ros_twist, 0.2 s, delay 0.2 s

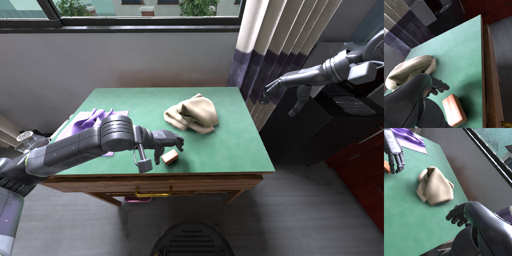R 498 -285 358, 0 1 -100, 70 71 0, 69, tips 15 5 125, 21 89 126, 4 89 125, -12 90 122, -27 91 108. L 410 84 194, 0 0 -100, -59 81 0, 88, tips 15 6 124, 21 -96 127, 4 -99 125, -13 -100 121, -28 -98 105. Base. Head 0 39. Camera 169 -1 632, 65 0 -76, 0 -100 0

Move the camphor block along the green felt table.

right_twist: {linear: {x: 0.000, y: 0.000, z: 0.000}, angular: {x: 0.00, y: 0.00, z: 0.00}}
right_gripper: {position: 0.070}
right_thumb: {thumb_x: 0.000, thumb_y: 0.000, thumb_z: 0.000}
right_index: {index_x: 0.000, index_y: 0.000, index_z: 0.000}
right_middle: {middle_x: 0.000, middle_y: 0.000, middle_z: 0.000}
right_ring: {ring_x: 0.000, ring_y: 0.000, ring_z: 0.000}
right_little: {little_x: 0.000, little_y: 0.000, little_z: 0.000}
left_twist: {linear: {x: 0.003, y: 0.002, z: -0.026}, angular: {x: 0.00, y: 0.00, z: 0.00}}
left_gripper: {position: 0.089}
left_thumb: {thumb_x: 0.000, thumb_y: 0.000, thumb_z: 0.000}
left_index: {index_x: 0.000, index_y: 0.000, index_z: 0.000}
left_middle: {middle_x: 0.000, middle_y: 0.000, middle_z: 0.000}
left_ring: {ring_x: 0.000, ring_y: 0.000, ring_z: 0.000}
left_little: {little_x: 0.000, little_y: 0.000, little_z: 0.000}
cmd_vel: {linear: {x: 0.000, y: 0.000}, angular: {z: 0.00}}
head: {pan: 0.00, tilt: 0.00}
